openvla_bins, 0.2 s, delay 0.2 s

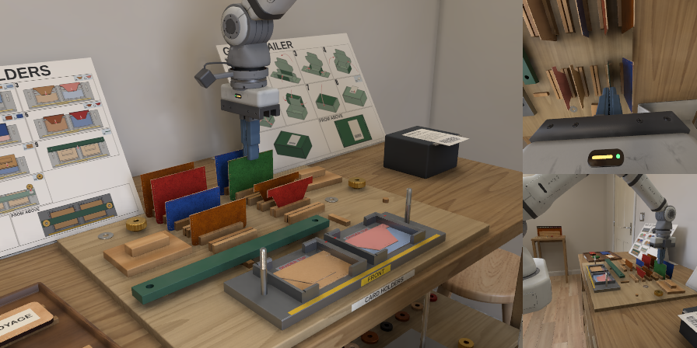R -19 -40 951, 2 94 33, -64 -24 73, 0. Base. Camera 1191, -2 -94 -33

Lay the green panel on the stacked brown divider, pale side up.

128 109 121 128 128 128 0 128 128 128
